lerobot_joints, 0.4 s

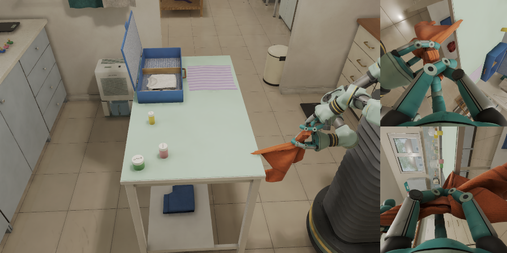R joints 37 14 -82 106 -12 -108 -32, 546 -9 896, 99 -5 -9, -6 51 -86, 1, tips 0 -6 142, 0 4 144, -14 -8 147. L joints 105 18 -111 118 79 -76 -36, 521 -7 986, 53 -21 -82, 85 24 48, 25, tips 0 -15 138, -1 20 138, 27 -6 132. Torso joints 376. Base. Camera 1042 952 1855, -2 -75 -66, -100 4 -1
{"right_j1.pos": 37.1, "right_j2.pos": 13.6, "right_j3.pos": -82.1, "right_j4.pos": 105.7, "right_j5.pos": -11.7, "right_j6.pos": -107.9, "right_j7.pos": -31.9, "right_grip.pos": 1, "right_thumb_x.pos": 0.0, "right_thumb_y.pos": -5.8, "right_thumb_z.pos": 142.1, "right_index_x.pos": 0.0, "right_index_y.pos": 3.9, "right_index_z.pos": 143.8, "right_middle_x.pos": -13.8, "right_middle_y.pos": -8.1, "right_middle_z.pos": 147.2, "left_j1.pos": 104.8, "left_j2.pos": 18.4, "left_j3.pos": -111.1, "left_j4.pos": 118.4, "left_j5.pos": 78.8, "left_j6.pos": -76.3, "left_j7.pos": -36.4, "left_grip.pos": 18, "left_thumb_x.pos": 0.0, "left_thumb_y.pos": -14.6, "left_thumb_z.pos": 137.7, "left_index_x.pos": -0.6, "left_index_y.pos": 20.0, "left_index_z.pos": 138.0, "left_middle_x.pos": 26.8, "left_middle_y.pos": -6.5, "left_middle_z.pos": 132.0, "t1.pos": 376.4, "forward.pos": 0.0, "left.pos": 0.0, "turn_left.pos": 0.0}

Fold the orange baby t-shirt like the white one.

{"right_j1.pos": 36.6, "right_j2.pos": 13.9, "right_j3.pos": -83.0, "right_j4.pos": 105.9, "right_j5.pos": -12.1, "right_j6.pos": -107.5, "right_j7.pos": -31.5, "right_grip.pos": 28, "right_thumb_x.pos": 0.0, "right_thumb_y.pos": 14.2, "right_thumb_z.pos": 127.8, "right_index_x.pos": -28.3, "right_index_y.pos": -16.3, "right_index_z.pos": 112.3, "right_middle_x.pos": 30.1, "right_middle_y.pos": -17.6, "right_middle_z.pos": 109.7, "left_j1.pos": 105.0, "left_j2.pos": 18.3, "left_j3.pos": -110.9, "left_j4.pos": 117.5, "left_j5.pos": 80.3, "left_j6.pos": -75.9, "left_j7.pos": -37.8, "left_grip.pos": 35, "left_thumb_x.pos": 0.0, "left_thumb_y.pos": -26.0, "left_thumb_z.pos": 126.2, "left_index_x.pos": -32.5, "left_index_y.pos": 18.6, "left_index_z.pos": 112.4, "left_middle_x.pos": 31.5, "left_middle_y.pos": 18.3, "left_middle_z.pos": 114.7, "t1.pos": 376.5, "forward.pos": 52.7, "left.pos": 0.0, "turn_left.pos": 0.0}
